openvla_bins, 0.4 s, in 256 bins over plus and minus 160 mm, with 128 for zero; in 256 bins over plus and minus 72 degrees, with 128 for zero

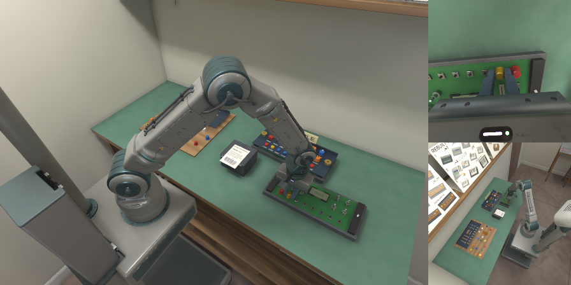R 278 188 894, 6 72 69, -80 -38 46, 19. Base. Camera 820, -6 -72 -69

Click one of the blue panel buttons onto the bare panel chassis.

127 119 120 128 128 128 44 128 128 128
